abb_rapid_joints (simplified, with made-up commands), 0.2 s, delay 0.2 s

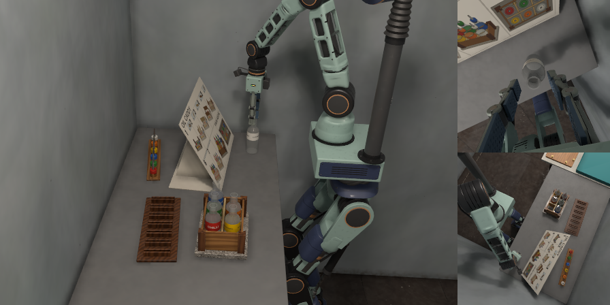R joints 11 14 -28 130 11 38 -35, 309 -211 159, -1 1 -100, -22 -98 0, 50. Torso joints 379. Base. Camera 347 1666 1110, 3 -86 -51, -100 -5 4
MoveAbsJ [11.1,14.5,-28.5,129.9,11.0,38.4,-35.1], v10, fine, tool0;
g_MoveTo 49.8;
Set_torso [379.5];
Set_base [0.0,0.0,0.0];

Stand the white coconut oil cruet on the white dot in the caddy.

MoveAbsJ [12.3,16.8,-27.4,130.7,13.2,35.4,-37.0], v50, fine, tool0;
Set_base [0.2,0.0,0.0];
